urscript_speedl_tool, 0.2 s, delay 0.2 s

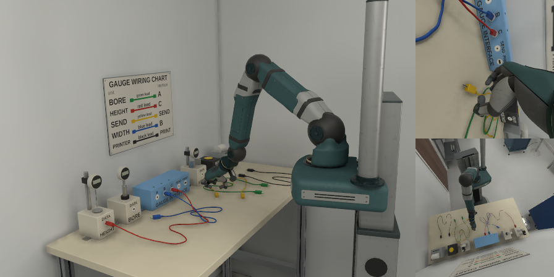R 17 595 1677, 13 87 47, -96 0 27, 19, tips 17 24 107, 17 71 108, 6 44 74. Base. Camera 626, -1 22 98, 100 3 0

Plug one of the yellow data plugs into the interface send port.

speedl(in_tool([0.029, -0.001, 0.054, 0.00, 0.00, 0.00]), a=5)
rq_move(209)
set_thumb([0.003, 0.013, 0.000])
set_index([0.003, -0.013, 0.000])
set_middle([0.000, 0.000, 0.000])
set_base([0.000, 0.000, 0.00])
